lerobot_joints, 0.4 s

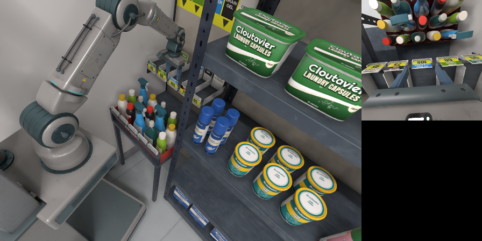R joints 8 44 0 80 -1 51 11, 676 -90 390, 9 -3 -100, 31 95 0, 70. Torso joints 598. Base. Camera -118 -442 1000, 63 20 -75, 45 -88 14
{"j1.pos": 8.1, "j2.pos": 44.0, "j3.pos": 0.1, "j4.pos": 79.9, "j5.pos": -1.2, "j6.pos": 50.9, "j7.pos": 10.8, "grip.pos": 64, "t1.pos": 598.5, "forward.pos": 0.0, "left.pos": 0.0, "turn_left.pos": 0.0}

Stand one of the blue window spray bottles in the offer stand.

{"j1.pos": 8.0, "j2.pos": 43.6, "j3.pos": 0.0, "j4.pos": 80.2, "j5.pos": -1.2, "j6.pos": 51.2, "j7.pos": 10.8, "grip.pos": 64, "t1.pos": 598.5, "forward.pos": 0.0, "left.pos": 0.0, "turn_left.pos": 0.0}
